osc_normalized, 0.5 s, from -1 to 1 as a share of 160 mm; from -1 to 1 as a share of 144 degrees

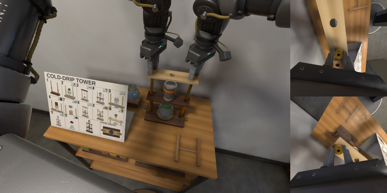R 594 0 328, 0 0 -100, -87 49 0, 25. L 569 166 328, 0 0 -100, -97 25 0, 25. Base. Head 21 49. Camera 123 29 692, 61 23 -76, 36 -93 0

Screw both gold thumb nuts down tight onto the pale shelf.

[-0.001, -0.005, -0.001, 0.003, -0.001, -0.253, 0.99, -0.001, -0.005, -0.001, 0.001, -0.002, -0.254, 1.00, 0.000, 0.000, 0.000, 0.000, 0.000]
